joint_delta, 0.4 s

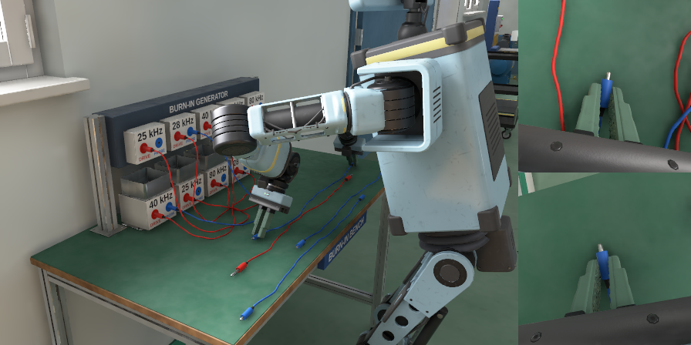R joints 102 65 -123 115 -126 83 -27, 354 -452 21, -2 -50 -87, -100 2 1, 11. L joints 99 32 -121 116 -118 92 -8, 368 238 20, 10 49 -87, 98 -19 0, 11. Torso joints 472. Base. Camera -229 1217 624, 49 -80 -35, -85 -52 0

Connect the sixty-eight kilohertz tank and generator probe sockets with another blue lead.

R547512524542504526432489 L554500533528524509441489 B500500500
